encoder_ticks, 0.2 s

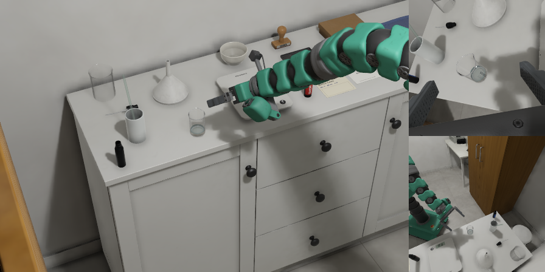R joints 28 14 -9 24 -51 -6 -102, 755 -233 139, 77 -14 -62, -39 -88 -29, 110. Torso joints 275. Camera 227 1124 1339, 30 -67 -68, -93 -38 -3
2371,2206,1950,2317,1464,1984,887,110,275

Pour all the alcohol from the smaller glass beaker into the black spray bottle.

2414,2216,1929,2309,1415,1960,851,110,275
